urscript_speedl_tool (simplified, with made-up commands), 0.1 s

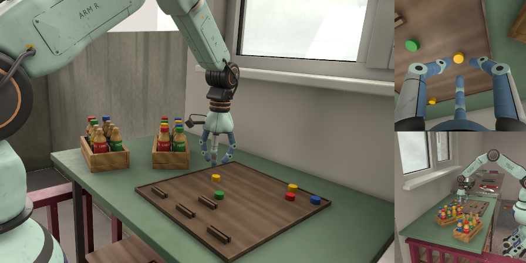R 73 307 839, 0 100 0, 20 0 98, 39, tips 0 -27 147, 24 14 147, -24 13 147. Base. Camera 382, 1 26 97, 100 -6 0

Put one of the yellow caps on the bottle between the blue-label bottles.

speedl(in_tool([-0.016, -0.006, 0.096, 0.05, 0.00, 0.03]), a=5)
rq_move(186)
set_thumb([0.000, 0.000, 0.000])
set_index([0.000, 0.000, 0.000])
set_middle([0.000, 0.000, 0.000])
set_base([0.000, 0.000, 0.00])
